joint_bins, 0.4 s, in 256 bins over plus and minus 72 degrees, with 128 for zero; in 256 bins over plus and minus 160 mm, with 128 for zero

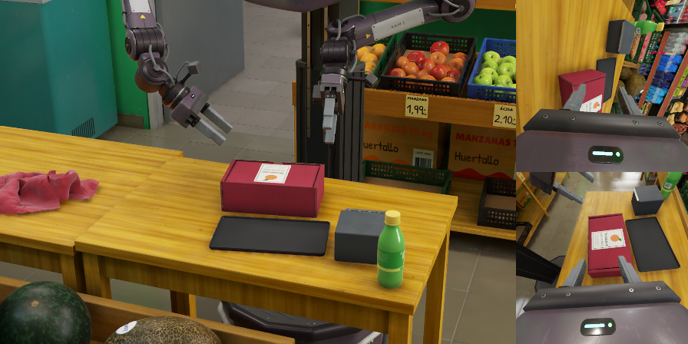R joints 86 10 -126 75 -16 42 -127, 426 114 159, -40 65 -64, 85 52 0, 60. L joints -57 26 -27 138 64 -26 -82, 265 296 161, 65 40 -65, 55 34 76, 60. Torso joints 800. Camera 1701 1429 909, -66 -62 -42, -68 73 -2

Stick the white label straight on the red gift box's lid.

done
